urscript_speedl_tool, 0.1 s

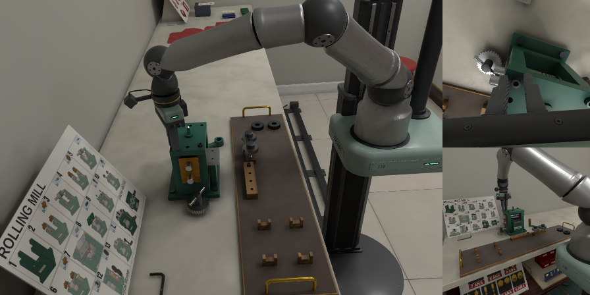R -161 534 823, 0 100 -1, -39 1 92, 19. Base. Camera 718, -4 56 83, 100 7 0

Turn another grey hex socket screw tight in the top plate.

speedl(in_tool([0.005, 0.005, 0.002, 0.01, 0.02, -2.16]), a=5)
rq_move(211)
set_base([0.000, 0.000, 0.00])
